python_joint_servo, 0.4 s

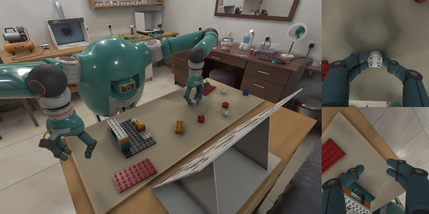R joints 113 91 -71 107 -75 98 -7, 472 -333 954, -3 -4 -100, -64 -77 5, 46, tips 0 -32 145, 12 31 146, -12 31 146. L joints 111 86 -74 128 -80 86 -25, 411 239 884, 0 2 -100, -4 -100 -2, 26, tips 0 23 145, 12 -21 147, -12 -20 147. Torso joints 373. Base. Camera 886 -332 1334, -66 50 -56, 62 79 -2
right.servo_j([1.977, 1.594, -1.234, 1.874, -1.308, 1.710, -0.114])
right.gripper.move(0.046)
right.move_thumb(0.000, -0.032, 0.145)
right.move_index(0.012, 0.031, 0.146)
right.move_middle(-0.012, 0.031, 0.146)
left.servo_j([1.933, 1.507, -1.300, 2.238, -1.394, 1.507, -0.439])
left.gripper.move(0.026)
left.move_thumb(0.000, 0.023, 0.145)
left.move_index(0.012, -0.021, 0.147)
left.move_middle(-0.012, -0.020, 0.147)
torso.move(0.373)
base.move(0.000, 0.000, 0.000)

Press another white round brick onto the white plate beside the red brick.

right.servo_j([1.976, 1.594, -1.234, 1.873, -1.308, 1.710, -0.115])
right.gripper.move(0.047)
right.move_middle(-0.012, 0.032, 0.146)
left.servo_j([2.049, 1.417, -1.226, 2.165, -1.275, 1.632, -0.380])
left.gripper.move(0.008)
left.move_thumb(0.000, -0.002, 0.135)
left.move_index(0.012, -0.002, 0.140)
left.move_middle(-0.012, -0.001, 0.140)
